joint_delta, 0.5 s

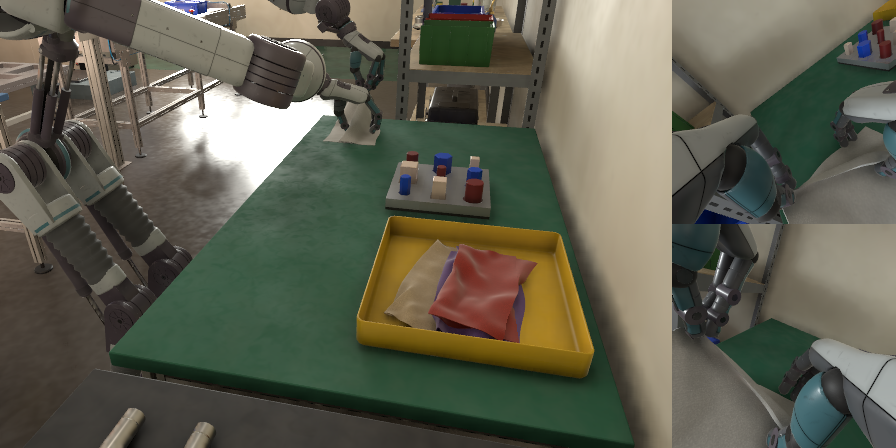R joints 92 -12 -103 87 -163 82 -68, 566 439 833, 19 25 -95, 97 6 22, 50, tips 21 23 153, 30 93 154, 5 93 154. L joints 78 98 -77 113 74 -31 18, 559 577 913, 1 0 -100, -99 11 -1, 0, tips 21 -45 153, 30 -59 154, 5 -55 152. Torso joints 471. Base. Camera 840 -1034 1303, -20 86 -47, 97 23 0

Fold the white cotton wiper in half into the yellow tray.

R508528498525500495502499t500500500i500500500m500500500 Lt505465484i498523488m502506496 B500500500
